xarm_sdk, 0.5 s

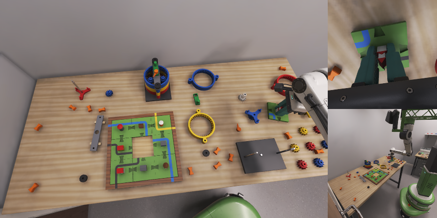R 494 -402 22, 0 0 -100, 75 -66 0, 18. Base. Head -30 65. Camera 495 165 645, 37 -21 -91, -50 -87 0
arm.set_servo_cartesian([493.6, -402.0, 22.1, 179.8, -0.1, 48.4])
arm.set_gripper_position(162)
base.move(0.0, 0.0, 0.0)
head.move(-30.0, 65.0)

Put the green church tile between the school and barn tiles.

arm.set_servo_cartesian([493.7, -401.7, 43.3, 179.7, -0.1, 48.4])
arm.set_gripper_position(74)
head.move(-30.1, 64.9)
